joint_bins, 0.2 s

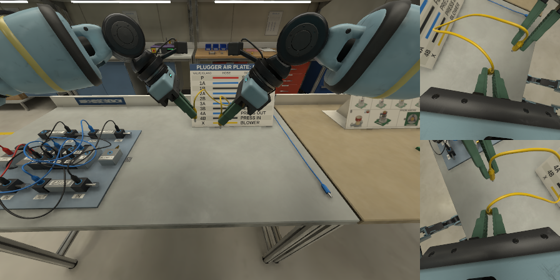R joints 140 35 -91 97 116 -64 -13, 534 -44 227, 14 56 -82, 97 -25 -1, 12. L joints 138 30 -93 84 123 -67 -30, 574 47 224, 7 -57 -82, -99 -13 0, 12. Torso joints 367. Base. Head -1 41. Camera 213 -2 427, 76 -1 -65, -1 -100 0

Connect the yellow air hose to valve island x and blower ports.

127 127 128 126 128 128 127 0 127 128 128 126 128 127 126 0 128 133 132 133 128 128
